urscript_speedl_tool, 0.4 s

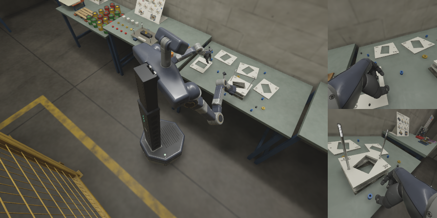R 585 1208 966, 9 93 35, 99 -4 -15, 20, tips 15 21 124, 15 69 125, 6 43 74, -10 40 66, -21 39 59. L 442 1157 1298, 35 91 -23, -53 -1 -85, 19, tips 15 -23 125, 15 -70 126, 6 -43 74, -10 -41 66, -21 -39 59. Base. Camera 2105, 0 84 54, 100 0 0

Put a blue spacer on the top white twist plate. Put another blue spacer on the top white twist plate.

speedl(in_tool([-0.017, -0.035, 0.067, -0.13, 0.14, 0.58]), a=5) # right
rq_move(210) # right
set_thumb([0.000, 0.003, 0.000]) # right
set_index([0.001, -0.001, -0.001]) # right
set_middle([0.000, 0.001, 0.001]) # right
set_ring([-0.001, -0.001, -0.001]) # right
set_little([0.001, 0.003, 0.000]) # right
speedl(in_tool([0.100, -0.103, 0.202, 0.11, 0.00, -0.25]), a=5) # left
rq_move(205) # left
set_thumb([0.000, 0.000, 0.000]) # left
set_index([0.000, 0.000, 0.000]) # left
set_middle([0.000, 0.000, 0.000]) # left
set_ring([0.000, 0.000, 0.000]) # left
set_little([0.000, 0.000, 0.000]) # left
set_base([0.000, 0.000, 0.000])
